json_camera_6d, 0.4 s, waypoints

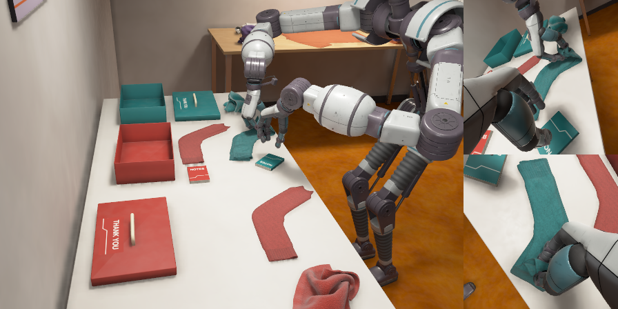R 131 -131 1846, 46 56 69, -67 73 -14, 0, tips 22 49 152, 30 69 154, 5 68 153. L 150 -54 1593, -3 88 47, 62 38 -68, 41, tips 21 -28 153, 30 -88 155, 6 -89 154. Base. Camera 789, 2 -88 -47
{"right": {"position": [0.131, -0.131, 1.846], "rotation": [0.577, 0.400, -0.712, -0.674, 0.725, -0.140], "gripper": 0.000, "thumb": [0.022, 0.049, 0.152], "index": [0.030, 0.069, 0.154], "middle": [0.005, 0.068, 0.153]}, "left": {"position": [0.150, -0.054, 1.593], "rotation": [0.781, -0.276, 0.560, 0.623, 0.384, -0.681], "gripper": 0.041, "thumb": [0.021, -0.028, 0.153], "index": [0.030, -0.088, 0.155], "middle": [0.006, -0.089, 0.154]}, "base": [0.000, 0.000, 0.000]}

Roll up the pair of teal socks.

{"right": {"position": [0.127, -0.127, 1.845], "rotation": [0.577, 0.402, -0.711, -0.658, 0.745, -0.113], "gripper": 0.000, "thumb": [0.022, 0.058, 0.149], "index": [0.030, 0.061, 0.151], "middle": [0.006, 0.066, 0.152]}, "left": {"position": [0.150, -0.054, 1.593], "rotation": [0.781, -0.275, 0.561, 0.624, 0.387, -0.679], "gripper": 0.041, "thumb": [0.021, -0.027, 0.153], "index": [0.030, -0.089, 0.154], "middle": [0.006, -0.088, 0.154]}, "base": [0.000, 0.000, 0.000]}
